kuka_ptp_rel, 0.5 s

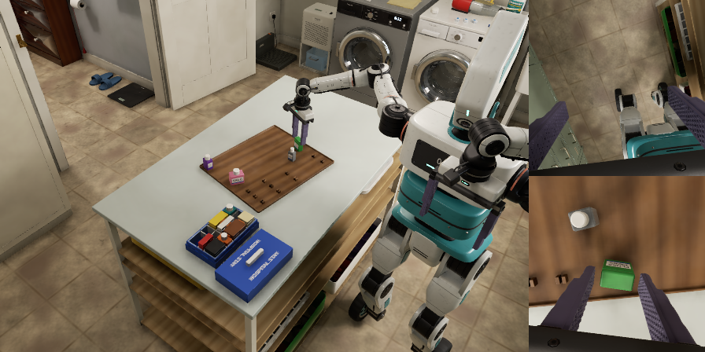R joints 90 138 -106 89 -90 74 -35, 11 -694 68, 0 0 -100, -24 -97 0, 56. L joints 154 22 -126 79 -34 100 -138, 412 156 483, 0 0 -100, 0 -100 0, 128. Torso joints 390. Base. Camera 1220 379 1259, -51 -55 -66, -74 67 1

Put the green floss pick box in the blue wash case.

R: GRIP(30.7)
